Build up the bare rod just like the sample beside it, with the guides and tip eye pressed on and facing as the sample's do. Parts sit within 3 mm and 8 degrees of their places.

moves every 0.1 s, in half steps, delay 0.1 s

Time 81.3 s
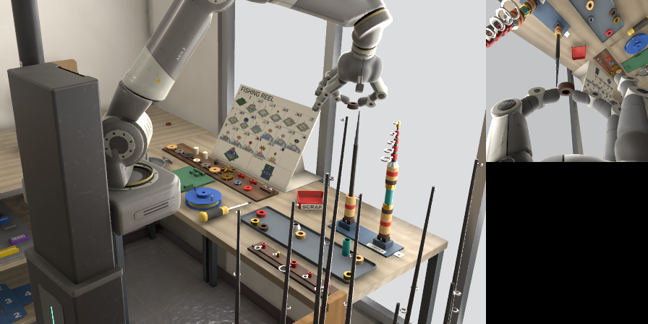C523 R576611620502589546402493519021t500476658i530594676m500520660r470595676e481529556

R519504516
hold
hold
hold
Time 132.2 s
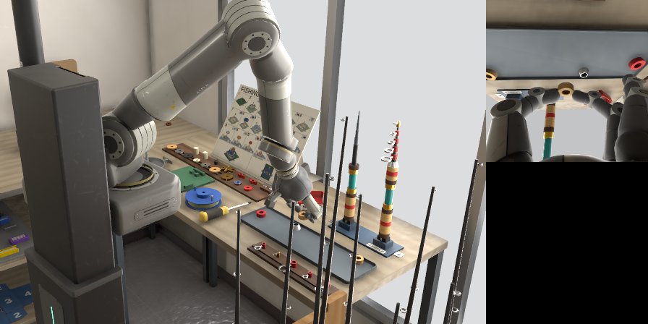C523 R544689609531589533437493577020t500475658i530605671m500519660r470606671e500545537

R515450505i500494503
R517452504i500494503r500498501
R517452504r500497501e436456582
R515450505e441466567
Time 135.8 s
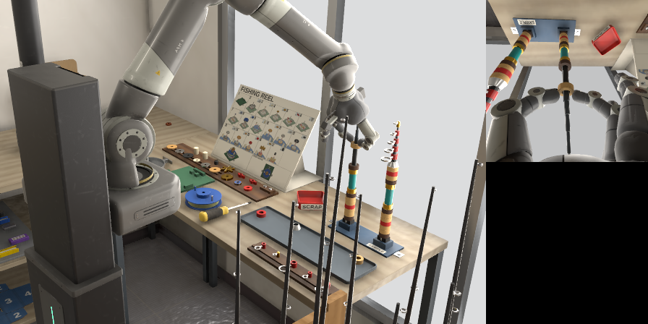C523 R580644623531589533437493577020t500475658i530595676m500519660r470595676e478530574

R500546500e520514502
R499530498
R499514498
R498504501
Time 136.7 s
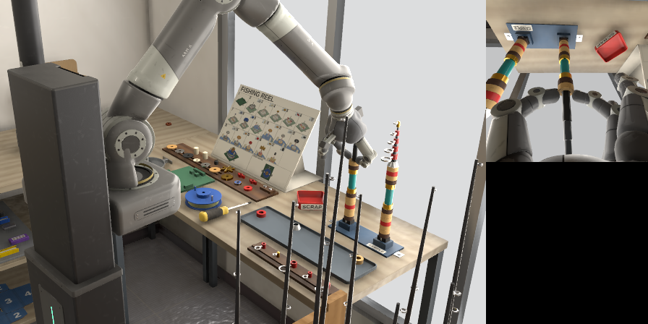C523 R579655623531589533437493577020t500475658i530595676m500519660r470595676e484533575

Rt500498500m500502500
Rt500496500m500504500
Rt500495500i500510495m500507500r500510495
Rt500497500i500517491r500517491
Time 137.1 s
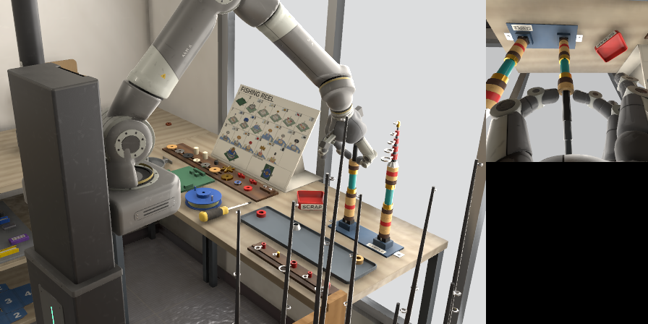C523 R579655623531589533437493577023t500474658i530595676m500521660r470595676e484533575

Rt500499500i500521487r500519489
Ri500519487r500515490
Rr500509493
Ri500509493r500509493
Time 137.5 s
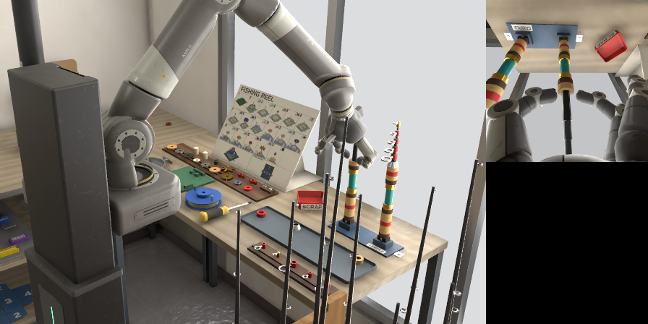C523 R579655623531589533437493577032t500471658i530615665m500526661r470614666e484533575

Ri500505496r500508493
R497498499
R483494485i500502498
R464490471
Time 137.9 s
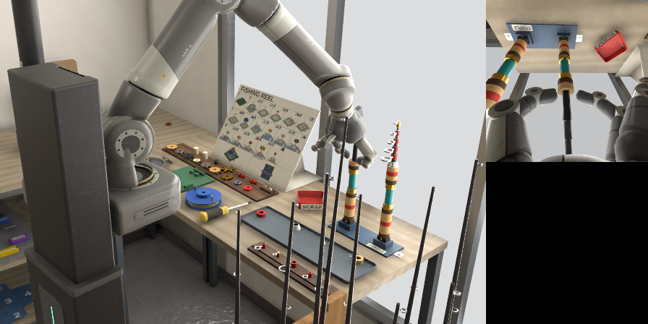C523 R579655623531589533437493577032t500471658i530623658m500526661r470623658e483533575

R443490465500494500500
R430498466500486500500
R432516487500476500500i500503497
R441532509500468500500
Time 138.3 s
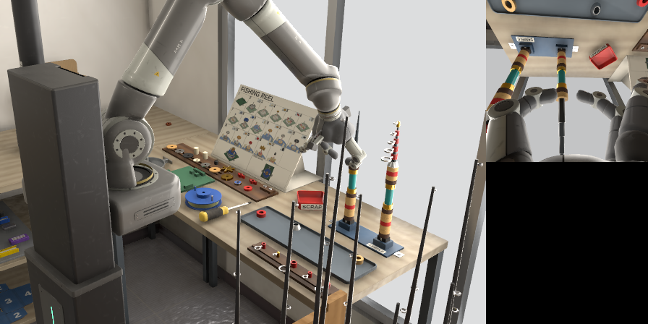C523 R568653617530589535433493574032t500471658i530622659m500526661r470624657e476527569

R448542521499464503500e523508478
R449542523499462503500e529512482
R449540523501462502500
R448542526500464500500
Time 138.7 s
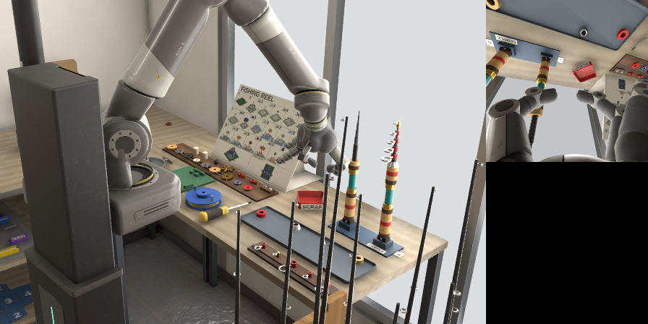C523 R555661620520589541416494554032t500471658i530622659m500526661r470624657e479528564

R450542527500464500500
R450542525501464502500
R449540523501464502500
R449540523500464500500
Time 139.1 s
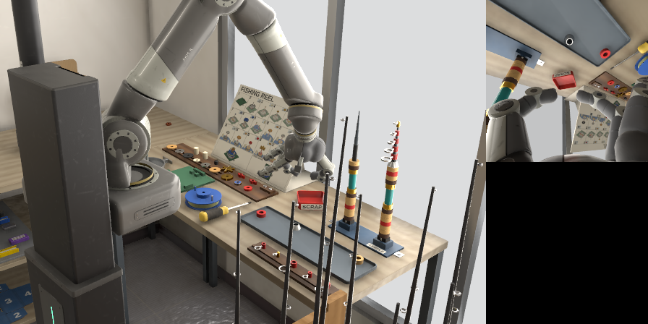C523 R544671626507589545404493529032t500471658i530622659m500526661r470624657e486532563

R448542526500464500500
R450542527501464502500
R452540524501464502500
R452540524500464500500e532530509
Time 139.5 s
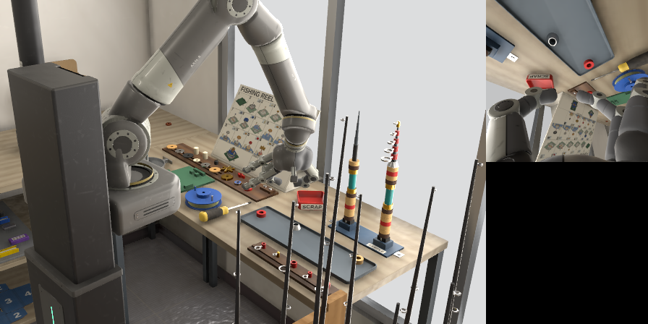C523 R532680632494589545400493501032t500471658i530622659m500526661r470624657e492537565

R448540526500464500500e531532511
R450542525500464500500e528532521
R453550523500468500500e529536529
R461556520500472500500
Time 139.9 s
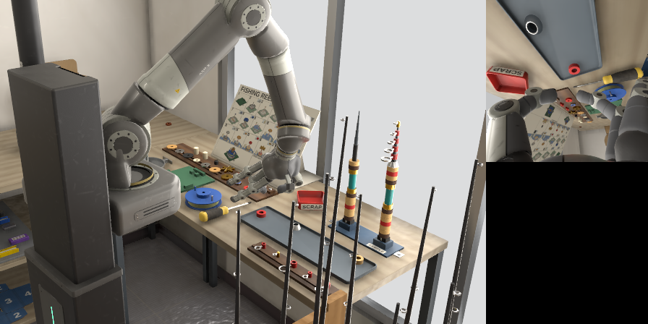C523 R521689637482589542404493473032t500471658i530622659m500526661r470624657e499544568

R475552512501482502500e527538528
R489542505500492500500e518530523
R496524502e508516514
R499508498e502504506
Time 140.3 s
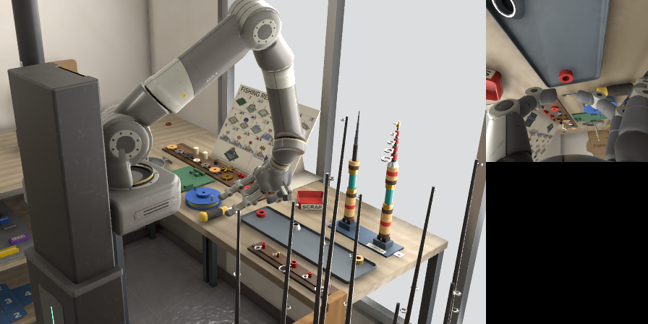C523 R515700641476589539409493459032t500471658i530622659m500526661r470624657e505552574

hold
hold
R500512500
R498524501
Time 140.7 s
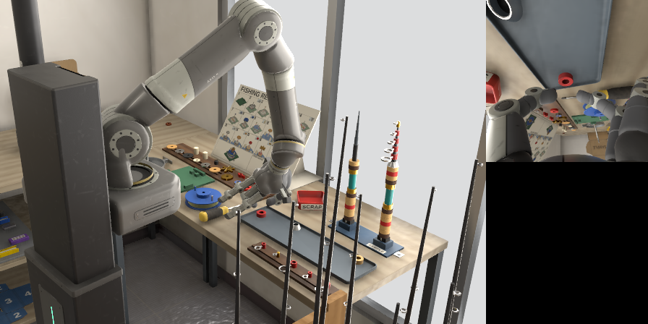C523 R515701640476589539409493459032t500471658i530622659m500526661r470624657e505553575

R498528501
R500524500
R500514500
hold
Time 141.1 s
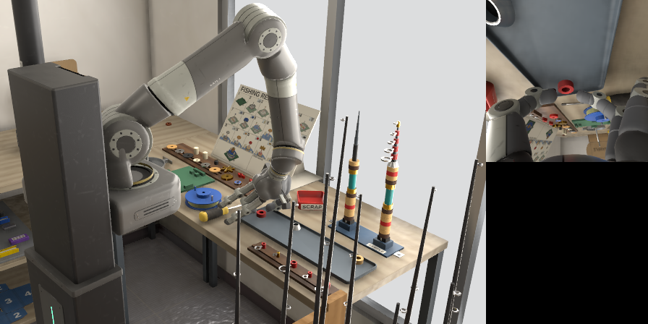C523 R514707640476589539409493459032t500471658i530622659m500526661r470624657e508557576

hold
R500500500
Rt500504500i500502498m500495499
Rt500505500
Rm500495500
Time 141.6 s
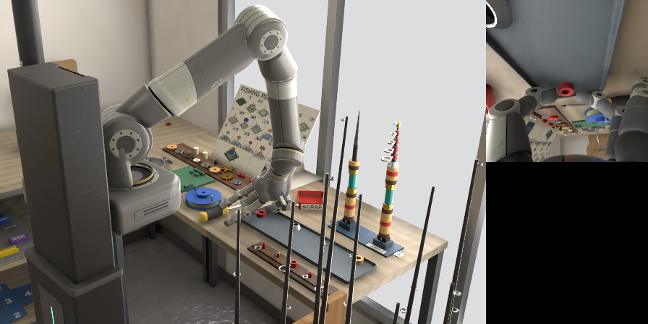C523 R514707640476589539409493459031t500472658i530622659m500526660r470624657e508557576

Rt500504500i500503497m500495500
Rm500495500
Rt500503500m500495500
Rt500499499i500503497m500498498r500499501
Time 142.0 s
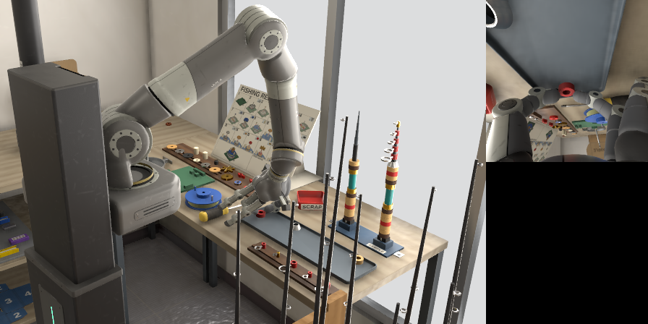C523 R515707640476589539409493459021t500476658i530621660m500520661r470624657e508557576

Rt500501498i500501499m500495497r500495505
R500498500t500503497i500496503m500493495r500493506
R500482500i500493505m500494497r500493506
R502464499t500505498i500493506m500492497r500492506
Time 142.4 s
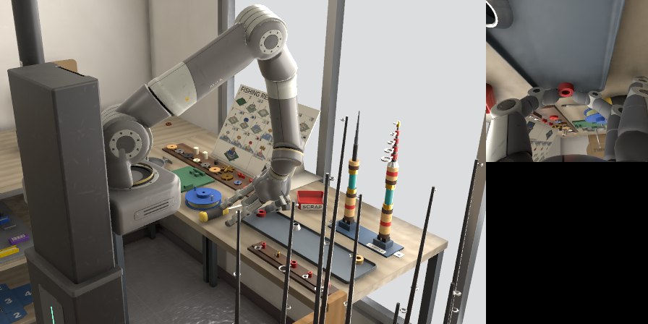C523 R515707640476589539409493460021t500475658i530616664m500519660r470620661e508557576

R504444498i500496503r500492506
R509430496i500498501r500492506
R520420490501504502500r500492505
R530414483501506502500i500498501r500492505e456450472
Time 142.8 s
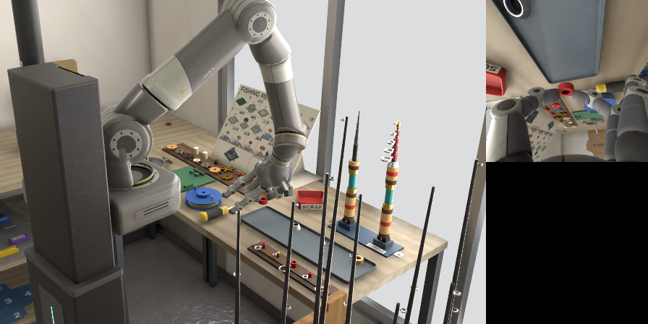C523 R516696640476589539409493460021t500475658i530610669m500519660r470612667e501548575

R543414478500508500500i500495503e458454472
R552416474500508500500i500494503r500494503e462460475
R555418475500510500500e464466476
R554418474501510502500i500496502r500495502
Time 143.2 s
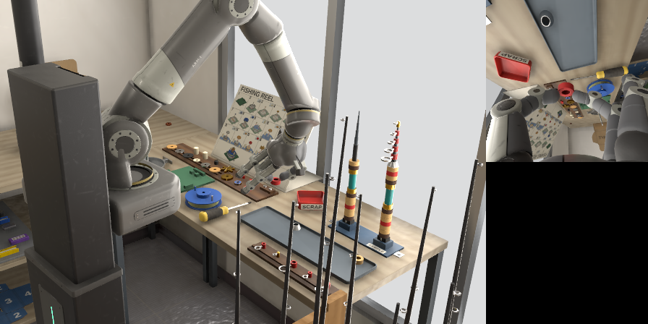C523 R526675635479589541406493466021t500475658i530604672m500519660r470603673e492537569

R554416474501510502500i500495502r500495502
R554418474500510500500i500495503r500495502
R554418474500510500500
R554418474500508500500i500496502r500497501
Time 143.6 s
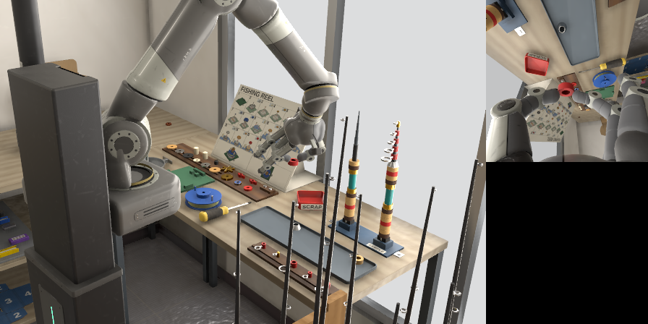C523 R538656629483589542404493474021t500475658i530599675m500519660r470597675e484531565

R554418474500508500500i500498500r500498501
R554418474500510500500
R553418476501510502500i500499500
R552418474501510502500e499496483
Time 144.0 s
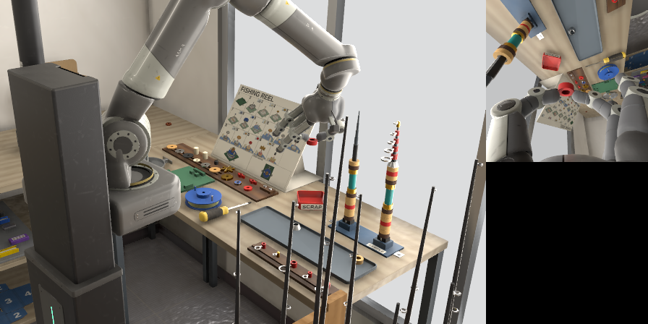C523 R550637623486589543402493481020t500475658i530596676m500519660r470595676e479528562

R554418474500510500500e501498482
R557420475500510500500
R559426485500508500500
R564438498500508500500
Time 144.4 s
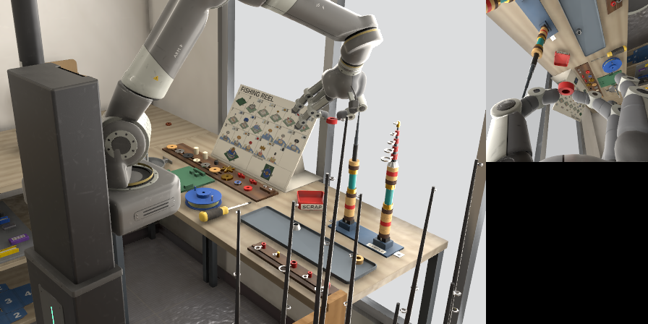C523 R560621617488589544401493488020t500475658i530595676m500519660r470594676e479528559

R568460513500506500500
R567480527500504500500
R554494532
R536502529502502499500
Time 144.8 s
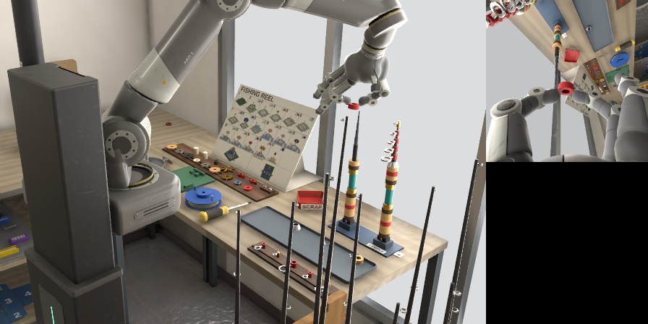C523 R576611620490589544401493492020t500475658i530595676m500519660r470594676e488533561

R518502517
hold
hold
hold
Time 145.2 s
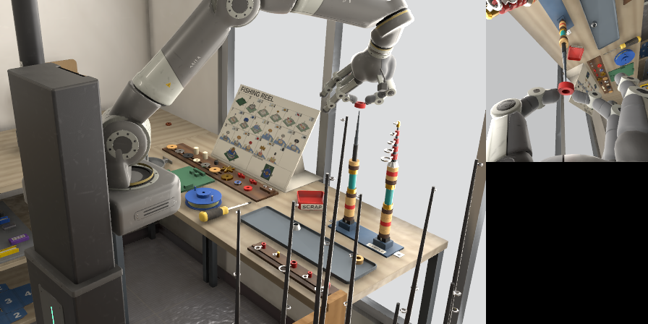C523 R580612623490589545401493493020t500475658i530595676m500519660r470594676e493537563

R500506500503500497500
R499512503506500493500
R498526501506500493500
R498540501504500494500
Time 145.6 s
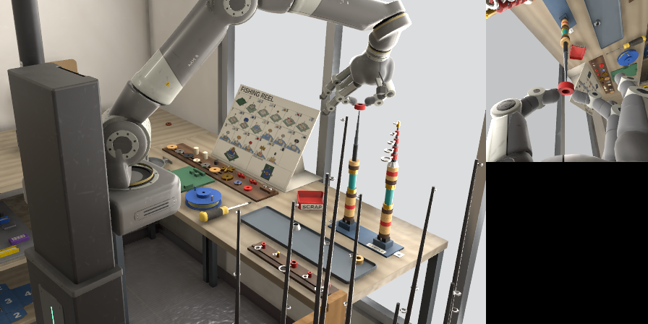C523 R580613623493588547400495493020t500475658i530595676m500519660r470594676e491536562

R500554500
R500560500e514510497
R500566500
R501570497
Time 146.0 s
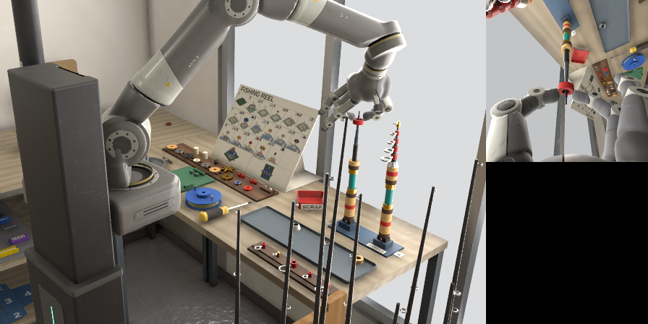C523 R579626624495587548400498492020t500475658i530595676m500519660r470594676e492537562

R500570500
R500572500
R500570500
R500564500
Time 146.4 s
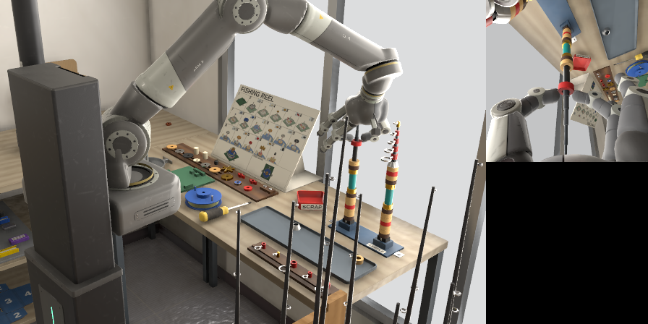C523 R580642623495587548400498493020t500475658i530595676m500519660r470594676e497541563

R500548500
R499534498e514512497
R500516500
hold
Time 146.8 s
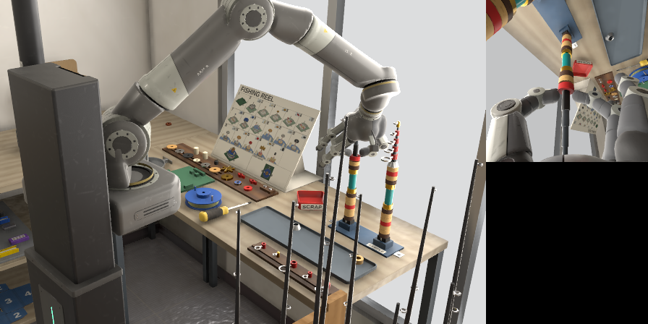C523 R580652623495587548400498493020t500475658i530595676m500519660r470594676e500544563

hold
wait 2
Rt500504498m500494497
Rt500501499m500498499
Rt500499500m500501500
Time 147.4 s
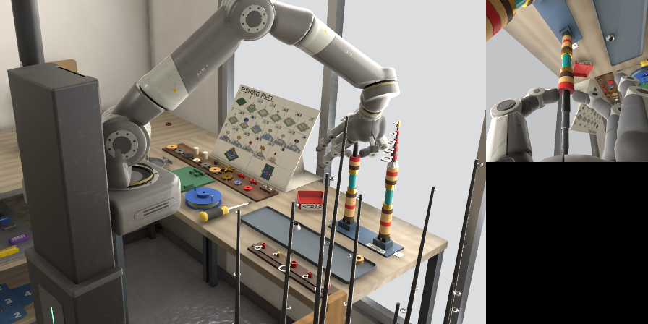C523 R580652623495587548400498493020t500475658i530595676m500519660r470594676e500544563

Rt500498500m500502500
Rt500496500m500504500
Rt500496500i500510495m500507500r500510495
Ri500519489r500519489
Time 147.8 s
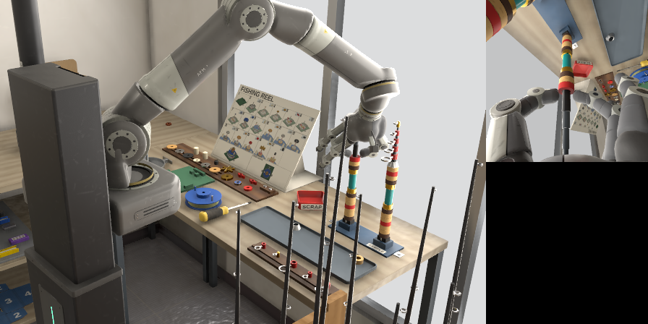C523 R580652623495587548400498493024t500474658i530595676m500521660r470594676e500544563

Rt500499500i500520488r500520488
Ri500519487m500501500r500519487
Ri500513490r500514490
Ri500509493
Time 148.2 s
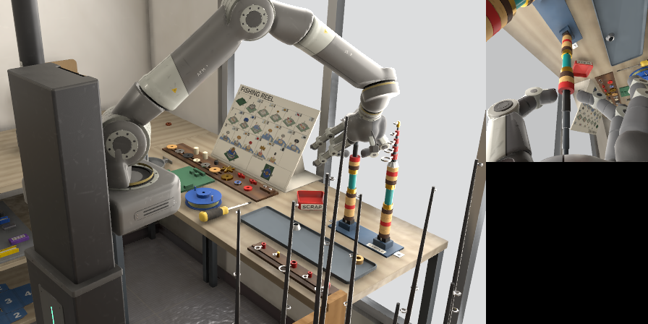C523 R580652623495587548400498493032t500471657i530612666m500526660r470612666e500544563

Ri500505496r500505496
R500498496i500503498
R501494476r500501499
R504490451
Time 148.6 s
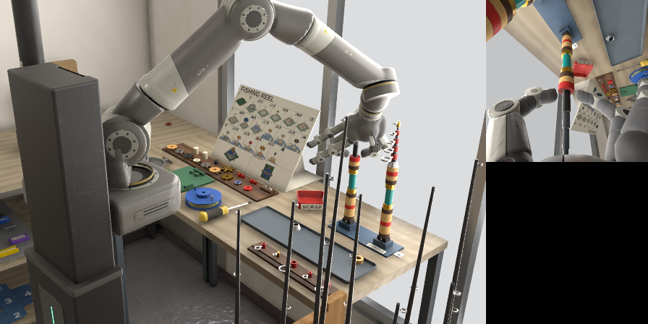C523 R580652623495587548400498493031t500471658i530624658m500526660r470624658e500544563

R505488427
R506490413500502500500
R505506412499514503500
R503524419499526503500
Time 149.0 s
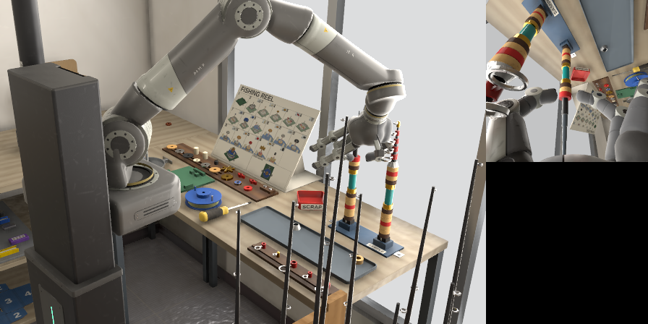C523 R580649609495587548400498493031t500471658i530625657m500526660r470624657e499542557

R505540422499534503500
R509556410501544508500e499498466
R515562405506552510500t500497501
R518568395515558515500t500496501
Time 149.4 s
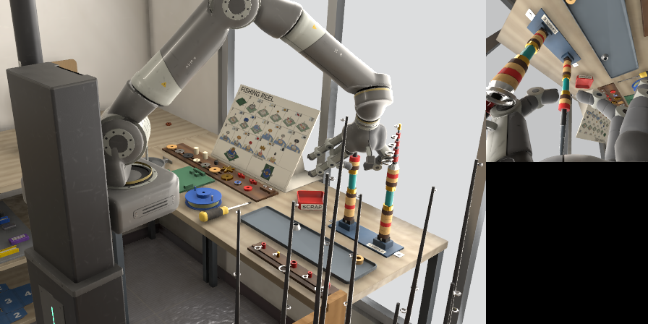C523 R578654603506591542400503506028t500474657i530625657m500526660r470624657e494538557

R509500485503498501500 B500500500
Rt500493501
hold
Rt500499500
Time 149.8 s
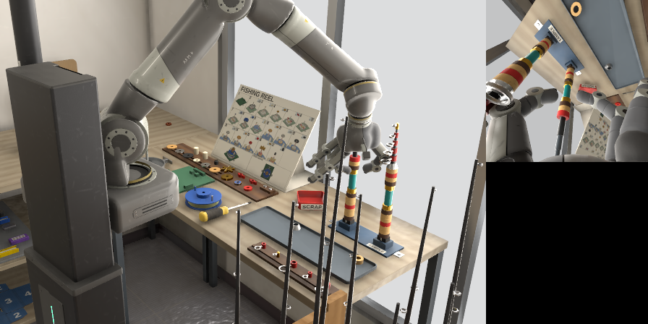C523 R579656601510594534401509505030t500472658i530624657m500526660r470624657e492536562

Rt500498500
R504502490
R505504491
R504502494t500498500
